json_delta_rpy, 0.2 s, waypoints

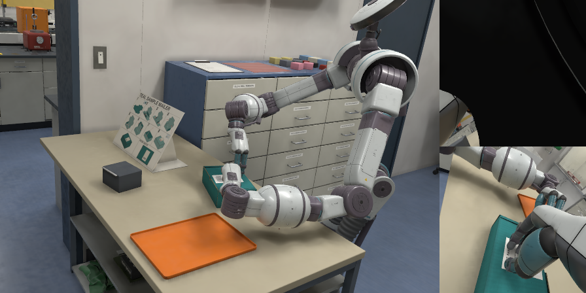R 537 246 104, 0 1 -100, -10 99 1, 18, tips 21 39 153, 30 77 155, 6 77 155. L 576 378 106, 17 -78 -61, -12 59 -80, 5, tips 21 -40 153, 24 -76 155, 9 -54 93. Base. Camera 578 1827 759, 3 -94 -33, -99 -6 9

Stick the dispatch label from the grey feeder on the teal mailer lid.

{"right": {"position": {"x": 17.7, "y": 5.7, "z": -13.3}, "rotation": {"roll": 0.0, "pitch": 0.3, "yaw": 0.0}, "thumb": {"thumb_x": 0.2, "thumb_y": -0.1, "thumb_z": 0.0}, "index": {"index_x": 0.3, "index_y": 1.0, "index_z": 0.5}, "middle": {"middle_x": 0.0, "middle_y": 0.2, "middle_z": 0.1}}, "left": {"position": {"x": 0.2, "y": 0.4, "z": -1.2}, "rotation": {"roll": -0.4, "pitch": 0.1, "yaw": -0.3}, "thumb": {"thumb_x": 0.1, "thumb_y": 0.2, "thumb_z": -0.7}, "index": {"index_x": -0.2, "index_y": 0.6, "index_z": 0.1}, "middle": {"middle_x": 0.0, "middle_y": -0.1, "middle_z": -0.8}}, "base": {"forward": -0.1, "left": 0.1, "turn_left": 0.0}}
